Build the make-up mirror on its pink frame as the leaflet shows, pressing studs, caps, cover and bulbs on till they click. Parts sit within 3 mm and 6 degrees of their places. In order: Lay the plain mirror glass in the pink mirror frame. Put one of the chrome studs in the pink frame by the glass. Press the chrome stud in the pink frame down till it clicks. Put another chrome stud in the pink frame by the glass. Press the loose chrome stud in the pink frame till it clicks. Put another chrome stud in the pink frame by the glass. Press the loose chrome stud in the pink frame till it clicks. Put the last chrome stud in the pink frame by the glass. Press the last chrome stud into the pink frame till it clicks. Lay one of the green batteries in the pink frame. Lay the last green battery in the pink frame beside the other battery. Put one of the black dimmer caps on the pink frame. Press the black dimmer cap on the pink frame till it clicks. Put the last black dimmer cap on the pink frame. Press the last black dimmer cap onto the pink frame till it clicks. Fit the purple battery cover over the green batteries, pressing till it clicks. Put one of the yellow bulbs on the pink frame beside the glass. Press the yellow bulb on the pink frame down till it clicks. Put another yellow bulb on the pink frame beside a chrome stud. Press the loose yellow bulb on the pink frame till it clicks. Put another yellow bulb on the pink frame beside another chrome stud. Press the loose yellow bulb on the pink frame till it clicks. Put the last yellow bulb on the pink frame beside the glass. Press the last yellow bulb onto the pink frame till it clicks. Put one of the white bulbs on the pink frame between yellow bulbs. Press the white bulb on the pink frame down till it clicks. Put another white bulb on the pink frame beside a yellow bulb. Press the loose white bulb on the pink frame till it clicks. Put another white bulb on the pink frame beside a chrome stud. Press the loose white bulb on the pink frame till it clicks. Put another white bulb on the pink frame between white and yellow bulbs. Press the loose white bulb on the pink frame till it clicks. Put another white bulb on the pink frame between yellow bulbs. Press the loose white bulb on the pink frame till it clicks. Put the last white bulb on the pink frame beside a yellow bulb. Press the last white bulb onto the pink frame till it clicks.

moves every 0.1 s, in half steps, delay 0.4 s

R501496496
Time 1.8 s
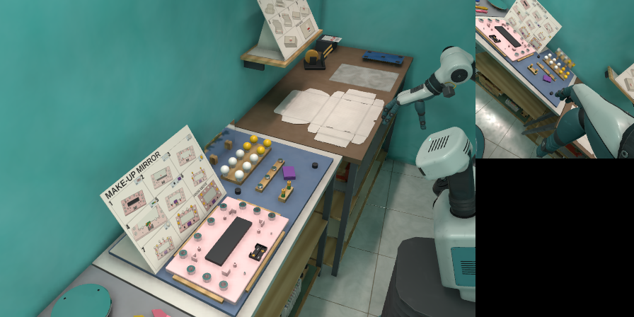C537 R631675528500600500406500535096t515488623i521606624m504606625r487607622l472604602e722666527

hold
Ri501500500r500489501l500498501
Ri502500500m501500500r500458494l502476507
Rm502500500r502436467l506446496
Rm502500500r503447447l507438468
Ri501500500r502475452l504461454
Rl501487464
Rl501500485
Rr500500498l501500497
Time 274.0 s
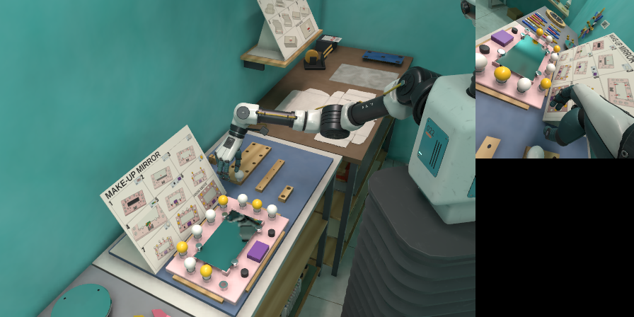C537 R490727536501600499436500423041t515519624i524574626m506575626r490540566l478539559e576672528

hold
R502496500502500500500
hold
R503496496
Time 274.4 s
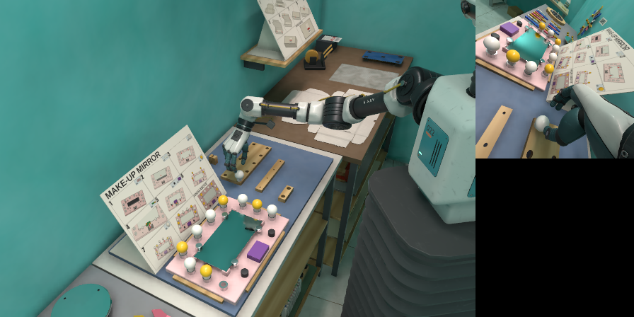C537 R495729548500600499436500423041t515519624i524574626m506575626r490540566l478539559e579667534

hold
R503500496
R503514496
R503528496500498500500
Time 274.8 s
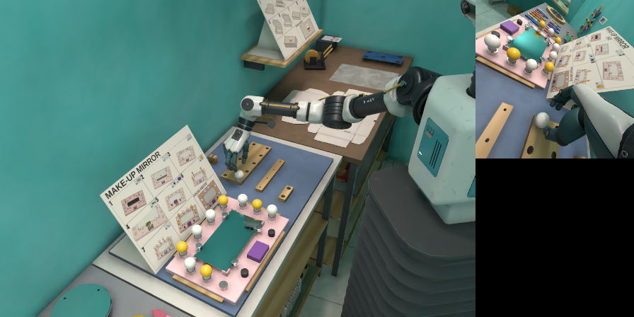C537 R495729549500600500436500424041t515519624i524574626m506575626r490540566l478539559e579667534

R503536496
R503536496
R505528497
R503516496
R502506498
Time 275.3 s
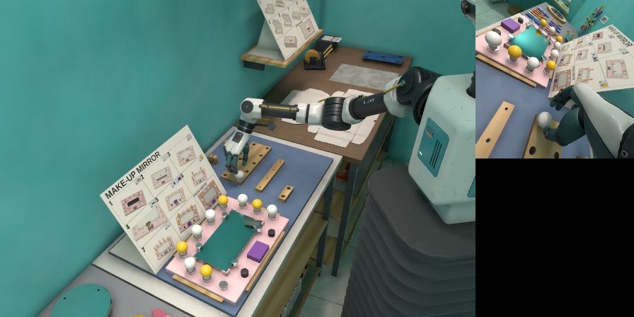C537 R496733549500600500436500423041t515519624i524574626m506575626r490540566l478539559e578668533

R502500498t500504500i500494500m500494500
hold
R503496496500502500500t500504500i500494500m500494500
Rt500504500i500494500m500494500
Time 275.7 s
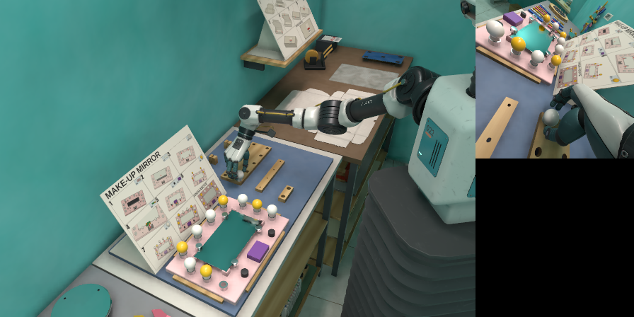C537 R496739549500600500436500423041t515519624i524574626m506575626r490540566l478539559e574669530

Rt500499500i500494500m500494500
Rt500501500i500498499m500499499
Rt501507499i499497499m500498499r500500499l501500499
Rt501515497i499497498m500497498r500500497l501500497
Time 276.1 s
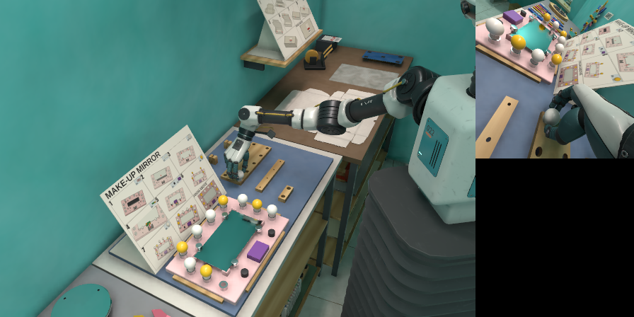C537 R496740549500600500436500423032t515522624i524569626m506570626r490540566l478539559e574669529

R503484496t501517496i499494498m500495498
R503464494t501515496m500494497r500500497
R501450474500496500500t501514497i499491499m500492498r500500497l501500497
R496446440498488498500i499491498
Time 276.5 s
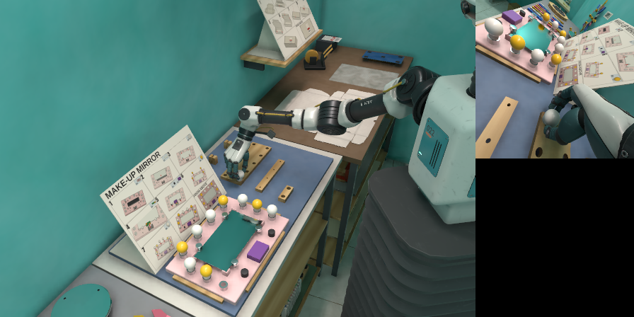C537 R496740549500600500436500423031t515521625i524566625m506567625r490540566l479539559e574669529

R489448411497482495500r500500497
R485452400497480495500i499492498r500501497l500500498
R484458396497480495500
R482462395497480495500
